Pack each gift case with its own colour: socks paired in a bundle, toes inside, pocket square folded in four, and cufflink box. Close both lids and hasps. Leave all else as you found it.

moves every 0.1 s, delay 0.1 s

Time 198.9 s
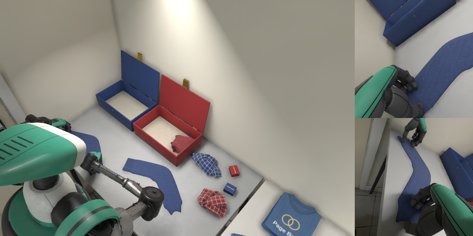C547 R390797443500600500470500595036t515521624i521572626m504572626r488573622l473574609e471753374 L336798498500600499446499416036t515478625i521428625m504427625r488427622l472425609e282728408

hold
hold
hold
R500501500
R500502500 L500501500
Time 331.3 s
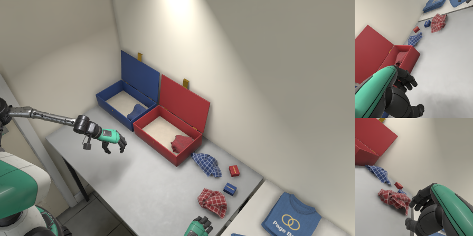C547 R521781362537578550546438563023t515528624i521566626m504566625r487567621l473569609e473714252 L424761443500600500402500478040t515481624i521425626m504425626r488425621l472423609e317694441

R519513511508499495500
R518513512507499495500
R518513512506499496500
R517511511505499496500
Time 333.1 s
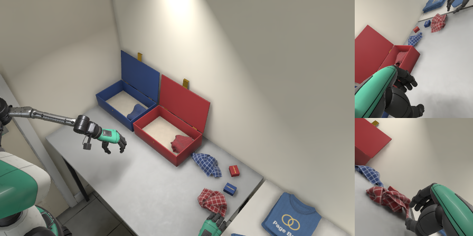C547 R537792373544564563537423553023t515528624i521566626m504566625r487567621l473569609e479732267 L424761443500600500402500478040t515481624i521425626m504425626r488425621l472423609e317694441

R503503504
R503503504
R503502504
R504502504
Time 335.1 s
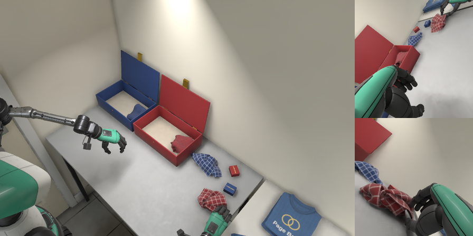C547 R544795382544564563537423553023t515528624i521566626m504566625r487567621l473569609e481737277 L424761443500600500402500478040t515481624i521425626m504425626r488425621l472423609e317694441

R500500500
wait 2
Rt500502500i500496499m500497500r500497500l500497500
R501500501t500504500i500494499m500495500r500496500l500495500
R502500501i500495500r500495500l500495500
R502499502t500503500i500497500m500495500r500495500l500495500
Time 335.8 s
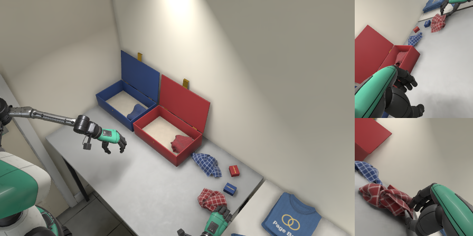C547 R545795382544564563537423553018t515530624i521563625m504564625r487565621l472566609e482737278 L424761443500600500402500478040t515481624i521425626m504425626r488425621l472423609e317694441

R501499501t500503500i500496500m500495500r500495500l500495500
Rt500503500i500496500m500495500r500495500l500495500
Rt500503500i500496500m500495500r500495500l500495500
Rt500503500i500496500m500495500r500495500l500495500
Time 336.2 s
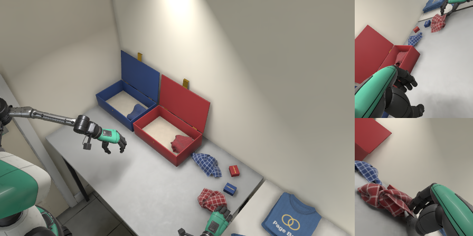C547 R545795382544564563537423553009t515534624i521558625m504558625r487558621l472560609e482737278 L424761443500600500402500478040t515481624i521425626m504425626r488425621l472423609e317694441

Rt500503500i500496500m500495500r500495500l500495500
Rt500504500i500495500m500495500r500495500l500495500
Ri500495500m500495500r500495500l500495500
Rt499504500i500495499m500495500r500495500l501496500
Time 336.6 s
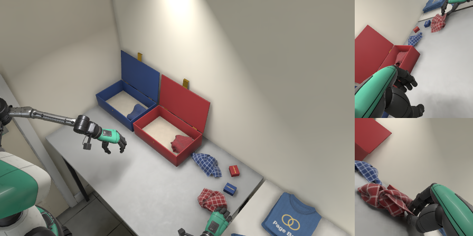C547 R545795382544564563537423553000t516537624i521553625m504551625r487552622l472553609e482737278 L424761443500600500402500478040t515481624i521425626m504425626r488425621l472423609e317694441

Rt499504500i500495499
Rt500506500
Rt500507500
Rt500508499
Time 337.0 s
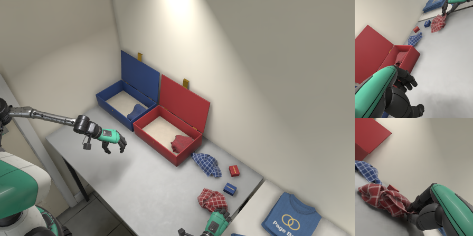C547 R545795382544564563537423553000t515538625i522551626m504548626r487547622l473549609e482737278 L424761443500600500402500478040t515481624i521425626m504425626r488425621l472423609e317694441

Rt501510496i499494498m501496498
Rt502518493i498489496m501494497
Rt503524490i498486495m501492496
hold
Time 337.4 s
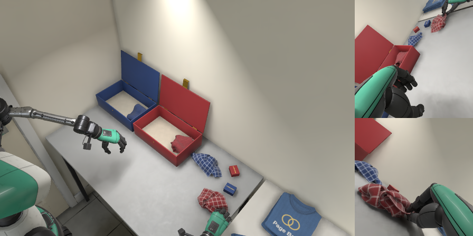C547 R545795382544564563537423553000t515539625i521550626m504548626r487547622l473549609e482737278 L424761443500600500402500478040t515481624i521425626m504425626r488425621l472423609e317694441

hold
hold
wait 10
R499497500499500500500
R499493499
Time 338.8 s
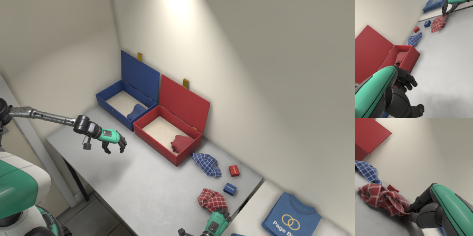C547 R545795382544564563537423553000t515540625i522549625m504547626r487547622l473549609e482737278 L424761443500600500402500478040t515481624i521425626m504425626r488425621l472423609e317694441

R498490499498500501500
R498490498
R497488499498500502500
R497488499498500502500
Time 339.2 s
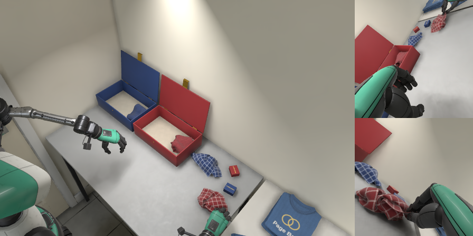C547 R545792382543566562537425554000t515540625i522549625m504547626r487547622l473549609e482735276 L424761443500600500402500478040t515481624i521425626m504425626r488425621l472423609e317694441

R497486499498500501500
R496486499498499501500
R495484499498499501500
R494484500497500502500
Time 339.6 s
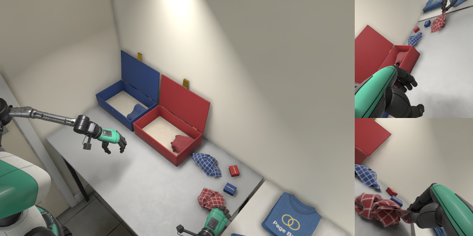C547 R543787381542568560539427556000t515540625i522549625m504547626r487547622l473549609e482732273 L424761443500600500402500478040t515481624i521425626m504425626r488425621l472423609e317694441

R495483500497500502500
R495482500497500502500
R495482499497500502500
R494482500497500502500
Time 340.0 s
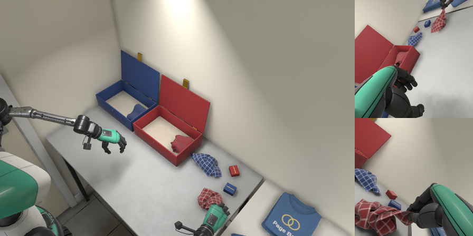C547 R541780381540572557540430559000t515540625i522549625m504547626r487547622l473549609e481728270 L424761443500600500402500478040t515481624i521425626m504425626r488425621l472423609e317694441

R493481500497500502500
R493480501497500502500
R493479501497500502500
R493479501496500503500
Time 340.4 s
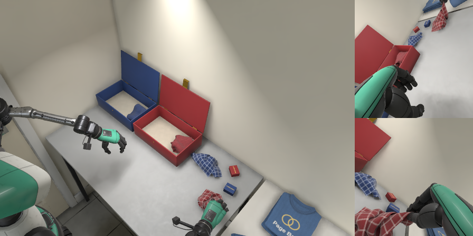C547 R538773381538575554542434562000t515540625i522549625m504547626r487547622l473549609e481723267 L424761443500600500402500478040t515481624i521425626m504425626r488425621l472423609e317694441

R492478501496500503500
R492477502496500503500
R491477502496500502500
R490476503496499502500
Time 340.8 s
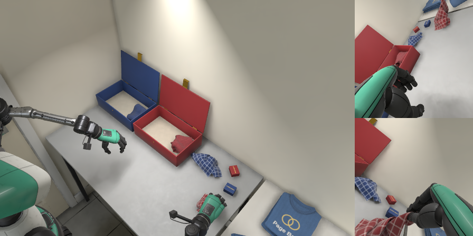C547 R535764382535579550545439565000t515540625i522549625m504547626r487547622l473549609e481718265 L424761443500600500402500478040t515481624i521425626m504425626r488425621l472423609e317694441

R490476503496500503500
R490475504496500503500
R489475504496500503500
R488476504496500502500
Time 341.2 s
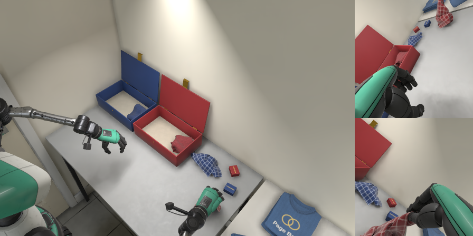C547 R531755383532583546547444568000t515540625i522549625m504548626r487547622l473549609e481714264 L424761443500600500402500478040t515481624i521425626m504425626r488425621l472423609e317694441

R488476505497500502500e501491501
R488476506497500503500e502490504
R487476506496499503500
R486478506496499503500
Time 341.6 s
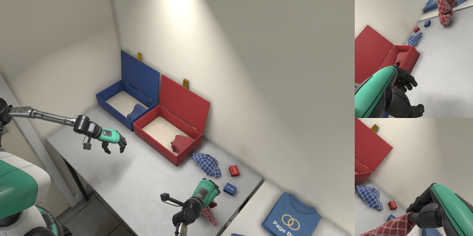C547 R527745385529586542549448570000t515540625i522549625m504548626r487547622l473549609e481711265 L424761443500600500402500478040t515481624i521425626m504425626r488425621l472423609e317693441

R486479506496500502500
R486480507496500502500
R486480507496500502500
R486482507497500502500
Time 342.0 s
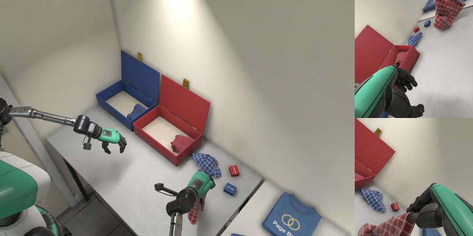C547 R521737387526589538550454574000t515540625i522549625m504548626r487547622l473549609e482708267 L424761443500600500402500478040t515481624i521425626m504425626r488425621l472423609e317693441

R485483507497500502500
R485484507497500502500
R484484508497500502500
R483484509497500502500
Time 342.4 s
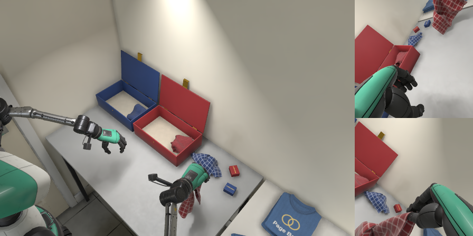C547 R515730390524591534551459575000t515540625i522549625m504548626r487547622l473549609e484706271 L424761443500600500402500478040t515481624i521425626m504425626r488425621l472423609e317693441

R482485510496500502500
R481485511497500502500
R480486512497500502500e504488517
R480487512497500502500e503488517
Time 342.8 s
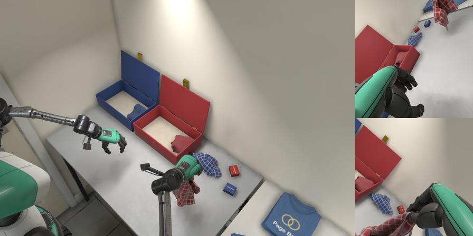C547 R508724394521593530552464577000t515540625i522549625m504548626r487547622l473549609e485703276 L424761443500600500402500478040t515481624i521425626m504425626r488425621l472423609e317693441

R480487512497500502500e502488518
R480489512497500502500e502490518
R481489512e501490518
R481491512498500501500e501491517
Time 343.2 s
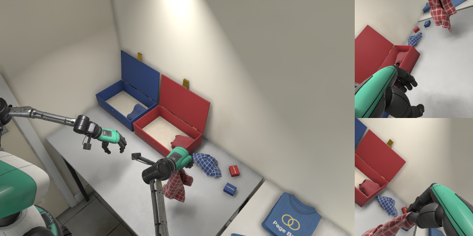C547 R500719399518595526553468578000t515540625i522549625m504548626r487547622l473549609e486698283 L424761443500600500402500478040t515481624i521425626m504425626r488425621l472423609e317693441

R481492512498500502500e500490519
R481492512498500502500
R481495511498500501500
R482496511498500501500
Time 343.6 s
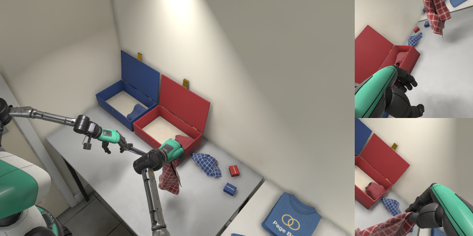C547 R492716404516596523554472579000t515540625i522549625m504548626r487547622l473549609e487694290 L424761443500600500402500478040t515481624i521425626m504425626r488425621l472423609e317694441

R484498511498500501500
R485499510498500501500
R485499510499500501500
R485499509499500501500
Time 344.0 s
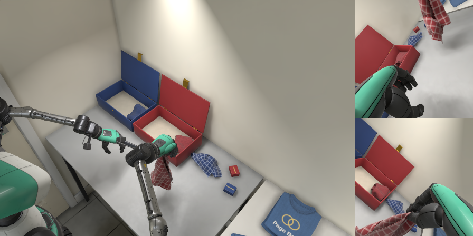C547 R485716408515597521554475580000t515540625i522549625m504548626r487547622l473549609e486692297 L424761443500600500402500478040t515481624i521425626m504425626r488425621l472423609e317694441

R486500509499500501500
R486500509499500501500
R487501509499500501500
R488501508e497494511
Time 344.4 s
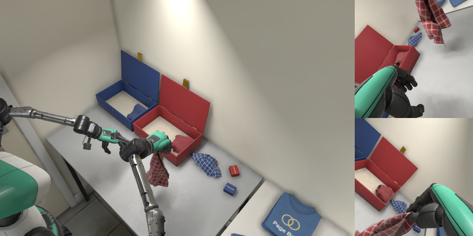C547 R479715412513597519555477580000t515540625i522549625m504548626r487547622l473549609e486690303 L424761443500600500402500478040t515481624i521425626m504425626r488425621l472423609e317694441

R488501507499500500500
R489500507499500500500
R490501507
R492501506499500501500
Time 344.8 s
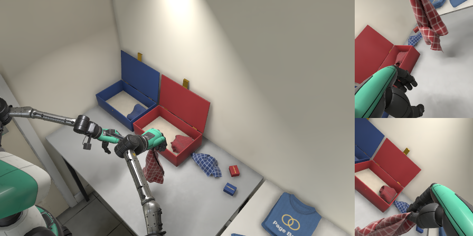C547 R475716415513598518555478581000t515540625i522549625m504548626r487547622l473549609e485688307 L424761443500600500402500478040t515481624i521425626m504425626r488425621l472423609e317694441

R492501505
R493501504
R495501503
hold
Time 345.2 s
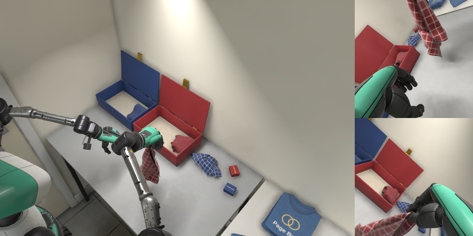C547 R472717417512598517555479581000t515540625i522549625m504548626r487547622l473549609e484688310 L424761443500600500402500478040t515481624i521425626m504425626r488425621l472423609e317694441

R500499500
hold
hold
hold
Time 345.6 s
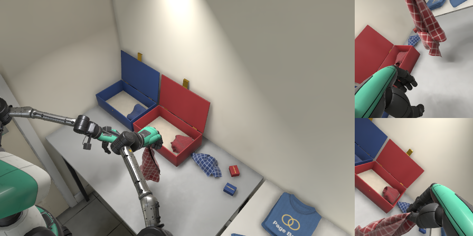C547 R471717418512598517555479581000t515540625i522549625m504548626r487547622l473549609e484688311 L424761443500600500402500478040t515481624i521425626m504425626r488425621l472423609e317694441

hold
hold
hold
hold
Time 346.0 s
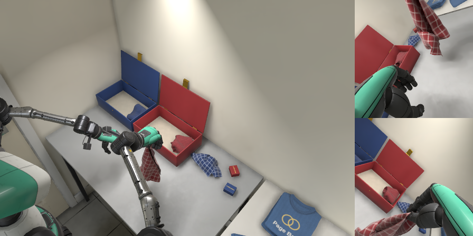C547 R471717418512598517555479581000t515540625i522549625m504548626r487547622l473549609e484688311 L424761443500600500402500478040t515481624i521425626m504425626r488425621l472423609e317694441

hold
hold
hold
hold
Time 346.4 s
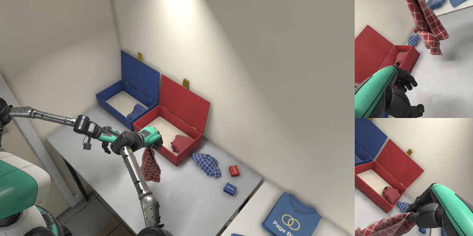C547 R471717418512598517555479581000t515540625i522549625m504548626r487547622l473549609e484688311 L424761443500600500402500478040t515481624i521425626m504425626r488425621l472423609e317694441

hold
hold
hold
hold
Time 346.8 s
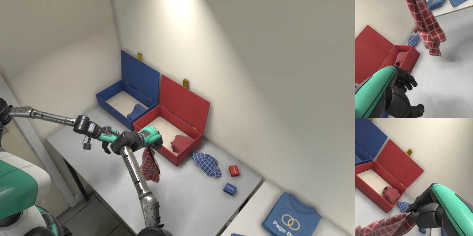C547 R471717418512598517555479581000t515540625i522549625m504548626r487547622l473549609e484688311 L424761443500600500402500478040t515481624i521425626m504425626r488425621l472423609e317694441

hold
hold
hold
hold
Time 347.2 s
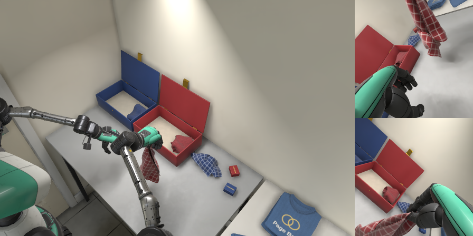C547 R471717418512598517555479581000t515540625i522549625m504548626r487547622l473549609e484688311 L424761443500600500402500478040t515481624i521425626m504425626r488425621l472423609e317694441

hold
hold
hold
hold
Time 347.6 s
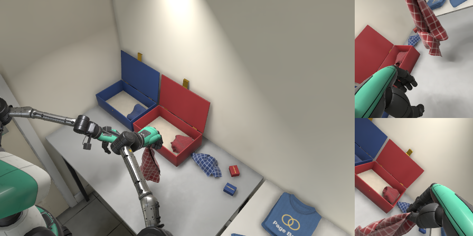C547 R471717418512598517555479581000t515540625i522549625m504548626r487547622l473549609e484688311 L424761443500600500402500478040t515481624i521425626m504425626r488425621l472423609e317694441

hold
hold
hold
hold
L500499499500501498500
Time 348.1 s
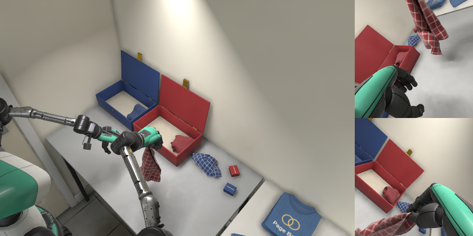C547 R471717418512598517555479581000t515540625i522549625m504548626r487547622l473549609e484688311 L424761443500600500402500478040t515481624i521425626m504425626r488425621l472423609e317694441

L501499497500502495500
L501499496501503493500
L501499495501503492500
L502499495501503490500
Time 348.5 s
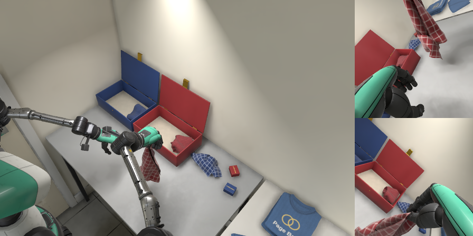C547 R471717418512598517555479581000t515540625i522549625m504548626r487547622l473549609e484688311 L424761442507600501402507481040t515481624i521425626m504425626r488425621l472423609e315695441

L503499494500504489500
L503499493500505488500
L503499493501505487500
L502499493501505487500
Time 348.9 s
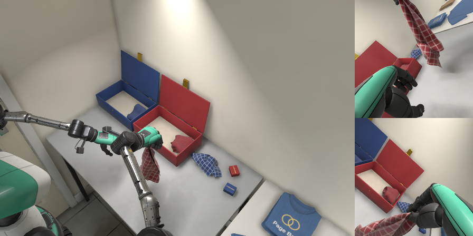C547 R471717418512598517555479581000t515541625i522549625m504548626r487547622l473549609e484688311 L426761440522598501403522487040t515481624i521425626m504425626r488425621l472423609e310699440

L503498493501505486500
L504499493501505486500
L504499493500505486500
L503499493500506487500
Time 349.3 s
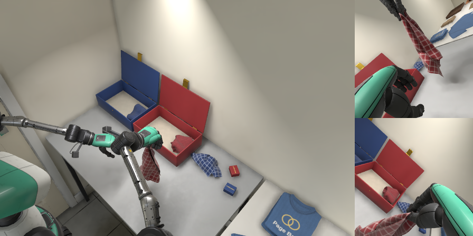C547 R471717418512598517555479581000t515541625i522549625m504548626r487547622l473549609e484688311 L428760437540592500409540494040t515481624i521425626m504425626r488425621l472423609e305704439

L503499493501505487500
L503499494501505487500
L503500494500505488500
L503499495500504489500
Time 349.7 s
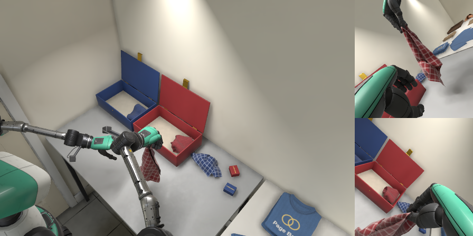C547 R471717418512598517555479581000t515541625i522549625m504548626r487547622l473549609e484688311 L430759434556583497417556501040t515481624i521425626m504425626r488425621l472423609e302710438

L502500495501503491500
L501500497501503492500
L502499498501502493500
L501499499500501496500
